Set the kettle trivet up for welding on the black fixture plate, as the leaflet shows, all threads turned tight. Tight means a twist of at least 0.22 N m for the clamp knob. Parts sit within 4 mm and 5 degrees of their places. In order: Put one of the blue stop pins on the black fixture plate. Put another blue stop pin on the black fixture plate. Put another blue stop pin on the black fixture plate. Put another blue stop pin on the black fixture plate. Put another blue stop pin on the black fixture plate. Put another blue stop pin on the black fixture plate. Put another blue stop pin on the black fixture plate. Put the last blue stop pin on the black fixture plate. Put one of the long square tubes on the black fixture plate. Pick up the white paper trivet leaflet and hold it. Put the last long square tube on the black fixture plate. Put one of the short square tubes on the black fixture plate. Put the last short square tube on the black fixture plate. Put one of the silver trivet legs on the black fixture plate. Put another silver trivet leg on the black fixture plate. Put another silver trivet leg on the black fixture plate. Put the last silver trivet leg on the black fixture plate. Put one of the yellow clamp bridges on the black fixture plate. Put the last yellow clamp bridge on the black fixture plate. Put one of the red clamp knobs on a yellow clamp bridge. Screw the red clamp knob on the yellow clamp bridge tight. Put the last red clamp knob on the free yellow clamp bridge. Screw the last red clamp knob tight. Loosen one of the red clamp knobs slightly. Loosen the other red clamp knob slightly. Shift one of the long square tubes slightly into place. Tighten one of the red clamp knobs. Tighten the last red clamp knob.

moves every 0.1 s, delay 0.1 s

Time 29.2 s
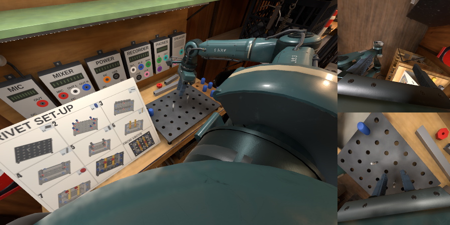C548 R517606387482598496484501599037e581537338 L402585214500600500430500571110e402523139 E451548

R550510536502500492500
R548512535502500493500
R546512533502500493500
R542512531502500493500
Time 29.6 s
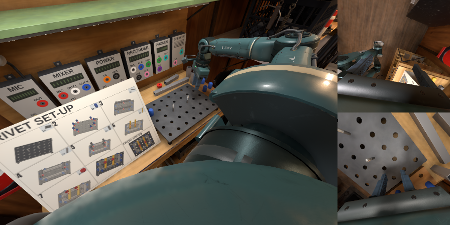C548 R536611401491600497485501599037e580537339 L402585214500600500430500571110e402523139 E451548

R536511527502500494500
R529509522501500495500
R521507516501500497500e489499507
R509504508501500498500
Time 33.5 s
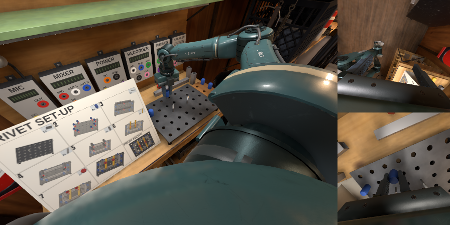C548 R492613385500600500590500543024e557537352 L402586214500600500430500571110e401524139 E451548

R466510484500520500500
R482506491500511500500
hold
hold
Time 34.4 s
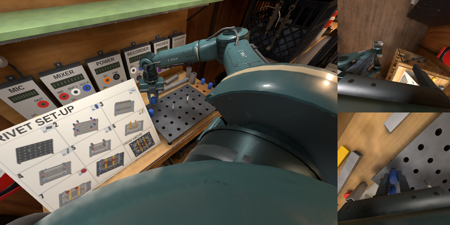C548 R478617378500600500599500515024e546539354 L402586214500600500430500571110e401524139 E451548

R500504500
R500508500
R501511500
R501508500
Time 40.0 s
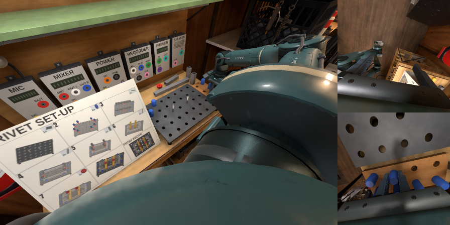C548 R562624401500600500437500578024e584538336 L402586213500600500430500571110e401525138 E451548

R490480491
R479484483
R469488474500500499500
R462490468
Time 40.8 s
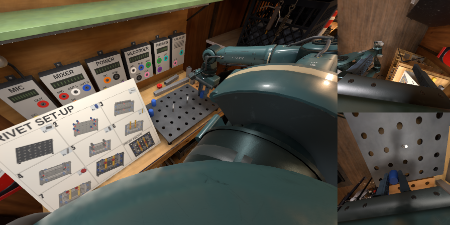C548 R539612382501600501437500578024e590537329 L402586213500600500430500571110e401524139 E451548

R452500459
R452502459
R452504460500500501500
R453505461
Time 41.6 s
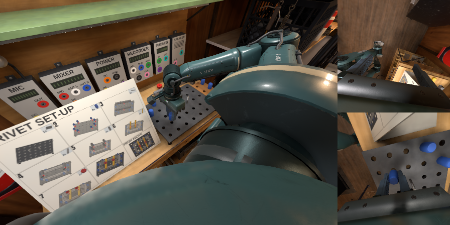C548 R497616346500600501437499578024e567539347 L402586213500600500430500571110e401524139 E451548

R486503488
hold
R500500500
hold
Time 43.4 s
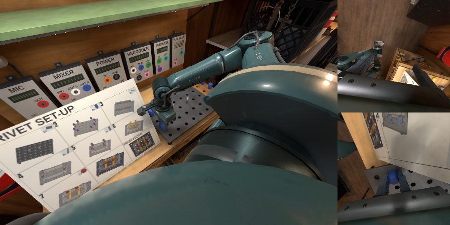C548 R491622341499600500437500578028e562540350 L402586214500600500430500571110e401525139 E451548

hold
R500498500
R500495500
R505494504500501500500
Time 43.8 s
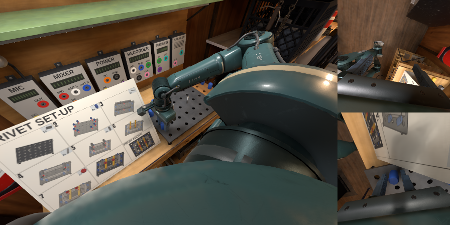C548 R491622341499600500437500578037e562540350 L402586214500600500430500571110e401525138 E451548

R513494511
R522494517501502500500
R529494520501503500500
R534494522500504501500
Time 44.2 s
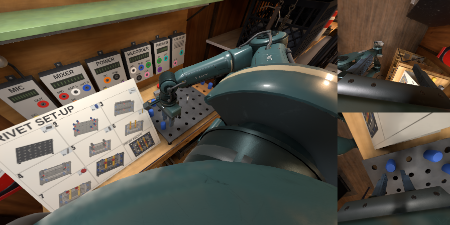C548 R499619346500600501439499579037e568539347 L402586214500600500430500571110e401525138 E451548

R538495524500505501500
R542496525500506500500
R543496525500507499500
R544496526500508499500e524499476
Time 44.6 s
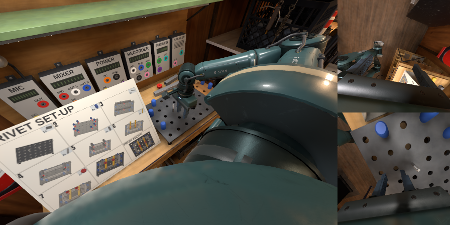C548 R516617357499600501446499584037e583537337 L402586214500600500430500571110e401525138 E451548

R544496526500509499500e521501477 Le500498501
R544497526500509499500e518502479
R544498525500509499500
R544498525500510499500
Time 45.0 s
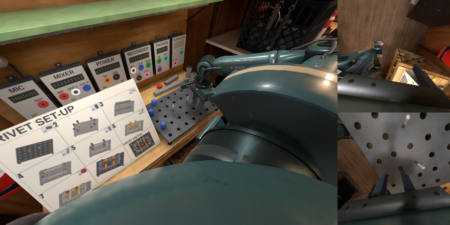C548 R538615370500600500459500591037e594537325 L402586214500600500430500571110e401524139 E451548

R543498525500510500500
R542500525500510500500
R541500524501509499500e504502493
R538501522501508499500
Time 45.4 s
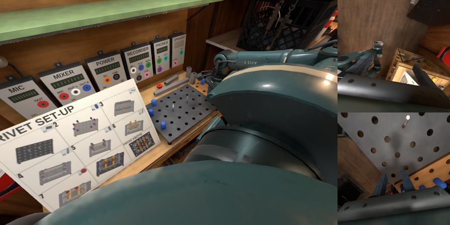C548 R557615381500600500473500596037e597537321 L402586214500600500430500571110e401524138 E451548

R534502520500508500500
R529503516500507500500
R523503513500505500500
R515503508500503500500
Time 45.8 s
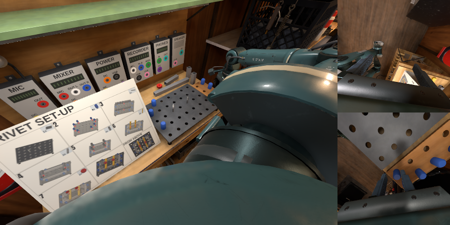C548 R570616388500600500483500599037e596537322 L402586214500600500430500571110e401524139 E451548

hold
R501500501
hold
hold
hold
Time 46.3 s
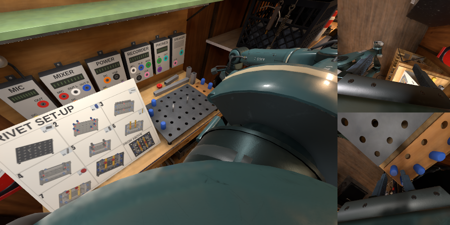C548 R572616389500600500484500599037e596537322 L402586214500600500430500571110e401524139 E451548

R500502500
R500504501
R500508501
R500514500
R500518500
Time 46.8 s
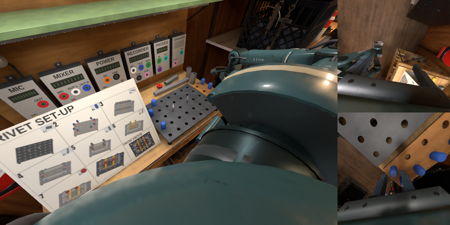C548 R572618390500600500484500599037e596537323 L402586214500600500430500571110e401524139 E451548

R500519500
R500513500
R500506500500501500463
hold
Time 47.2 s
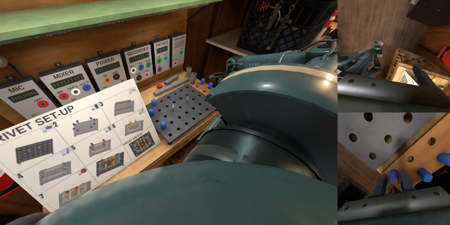C548 R572626390500600500485500599036e594537325 L402586214500600500430500571110e401524138 E451548

hold
hold
R500499500
R501494500e502503497
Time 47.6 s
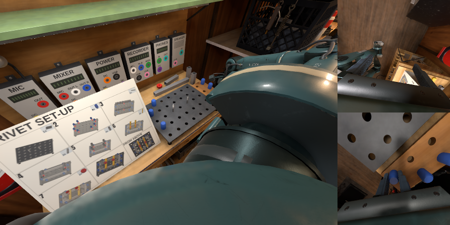C548 R572626390500600500485500599024e594537326 L402586214500600500430500571110e401524138 E451548

R501488500e505502493
R500483499e505500494
R498479498500501500500e505498494
R491480493500508500500e506499492
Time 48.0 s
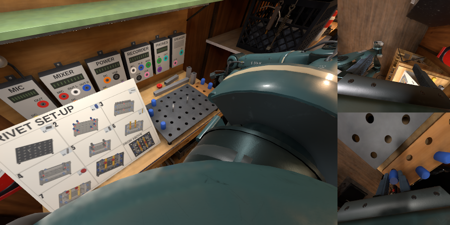C548 R572621390500600500485500599024e595537323 L402586214500600500430500571110e401524138 E451548

R483484486500517500500e507499490
R474487480500524500500e506500491
R468490475500530500500e505500492
R463492471500536500500e504499494
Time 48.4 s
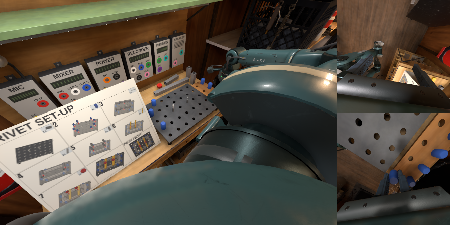C548 R563613383500600501514499599024e598537318 L402585214500600500430500571110e401524138 E451548

R460494467500540500500e502498497
R457496465500542500500e499500501
R455498464500544500500e496500507
R455500464499544501500e493500511
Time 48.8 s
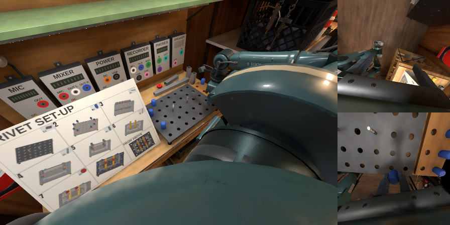C548 R545611368501600501568499573024e598537319 L402586214500600500430500571110e401524139 E451548

R456501465499543501500e490501515
R457503466500542500500e486502520
R458504466500541500500e481502524
R461506469500538501500
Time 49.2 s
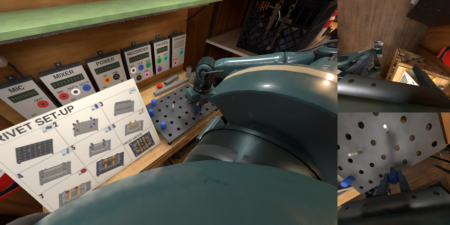C548 R528612354501600501597499526024e594537325 L402585214500600500430500571110e401524139 E451548

R466508473500535501500
R472509477499529501500
R478509482499522500500
R487505490500513500500
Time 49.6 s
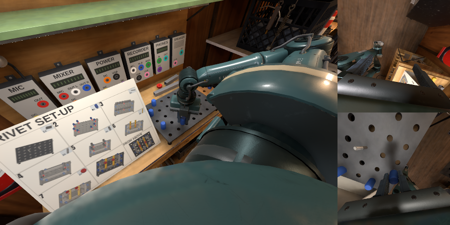C548 R511616341500600500596500471024e582537338 L402585214500600500430500571110e401524138 E451548

R496501497
hold
hold
hold
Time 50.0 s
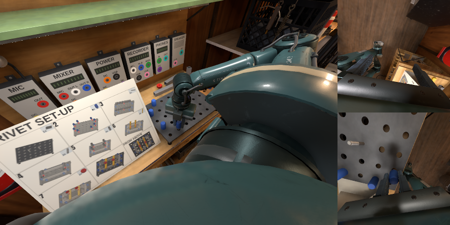C548 R509617339500600501593500464024e581538339 L402585214500600500430500571110e401524138 E451548

R500500500500501500500
R501501500
R501503500
R500505500
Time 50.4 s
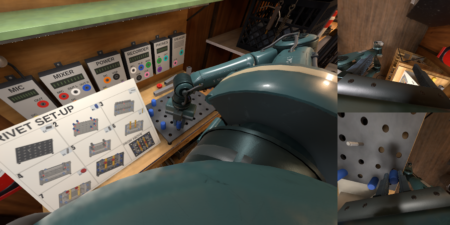C548 R509618339500600501593500463024e581538339 L402585214500600500430500571110e401524139 E451548

R500508500
R500510501
R500508500
R500504500
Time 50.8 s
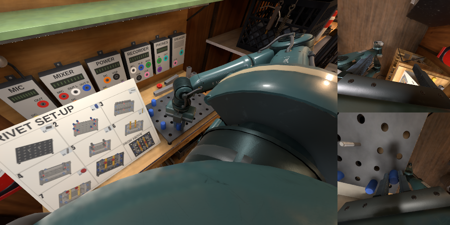C548 R509622339500600500593500463024e579538340 L402585214500600500430500571110e401524138 E451548

hold
R500500500
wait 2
R500501500500500500513
hold
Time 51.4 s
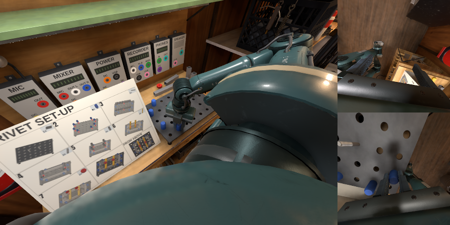C548 R509622339500600501593500463027e579538340 L402586214500600500430500571110e401524139 E451548

hold
hold
R500495500
R500487500
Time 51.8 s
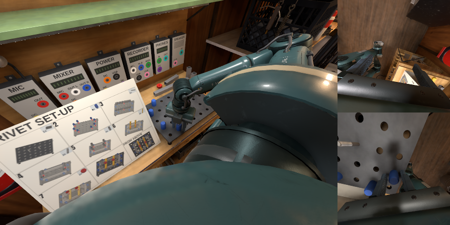C548 R509622339500600501593500463037e579538340 L402586214500600500430500571110e401524139 E451548

R500479500
R500473500
R502472504501496500500
R505477511501488499500
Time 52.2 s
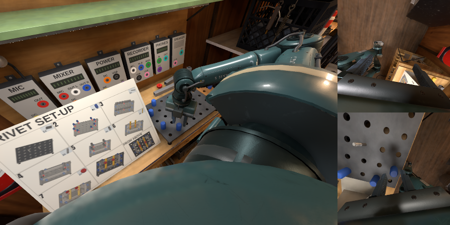C548 R510610340500600501594501466037e583537337 L402586214500600500430500571110e401524139 E451548

R509484520501480499500
R512489527502474498500
R515493533503469497500
R516496537504464497500
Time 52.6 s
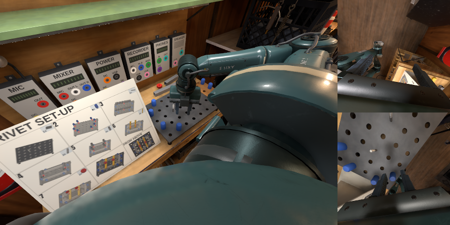C548 R515605351502600505600498503037e587536333 L402586214500600500430500571110e401524139 E451548

R518499540504460496500e505503493
R520501543503457495500e504504496 Le500497500
R521503546503455494500
R522505548503453493500
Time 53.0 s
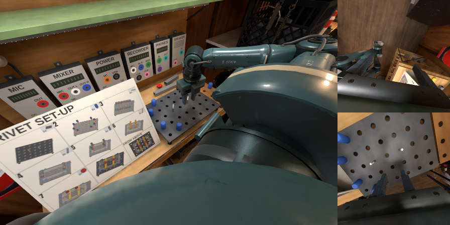C548 R523605370504599511578490561037e588538332 L402586214500600500430500571110e401524139 E451548

R522507548503452491500
R522506549503451490500
R522507549503452490500
R522508548502452489500
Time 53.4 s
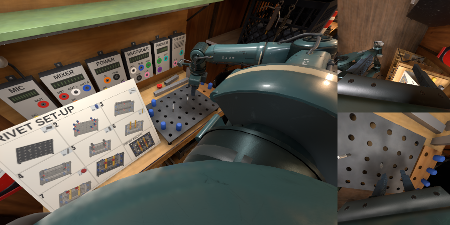C548 R533608392507598519516480597037e586537334 L402586214500600500430500571110e401524139 E451548

R522509547501453488500
R521509546501455488500
R520508544501457488500
R519508541501460488500
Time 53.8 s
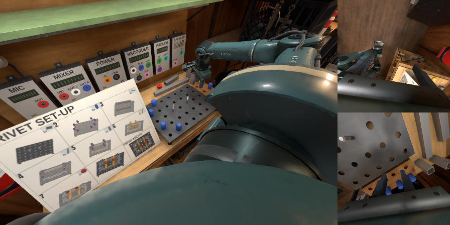C548 R543612412510596525448483584037e580537339 L402586214500600500430500571110e401524139 E451548

R518508537501463488500
R516507533500467488500
R513506527500472490500
R510506521500478492500
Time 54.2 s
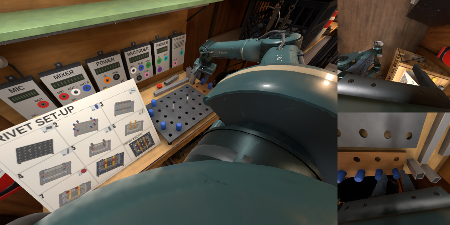C548 R550615425512595530415494552037e574538343 L402586214500600500430500571110e401524139 E451548

R508504514500486494500
R503501506500494497500
hold
hold
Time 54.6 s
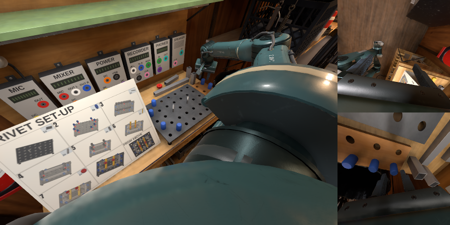C548 R552616430513594532407500537037e570539346 L402586214500600500430500571110e401524139 E451548

hold
hold
R500502500
R499504500
R500509502
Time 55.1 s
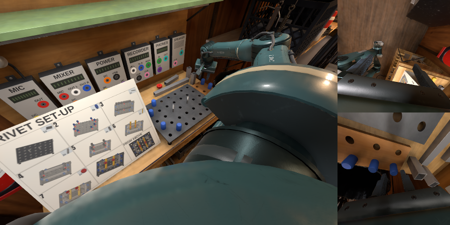C548 R552617430513594532407500537037e570540346 L402586214500600500430500571110e401524139 E451548

R501514505e490502505
R503518506e486504507
R503518507
R503514504
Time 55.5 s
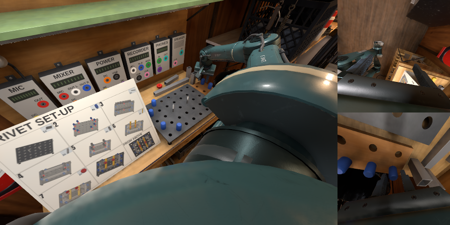C548 R553624433513594532407500537037e564542349 L402586214500600500430500571110e401524139 E451548

R501506502500500500463
hold
R500500500
hold
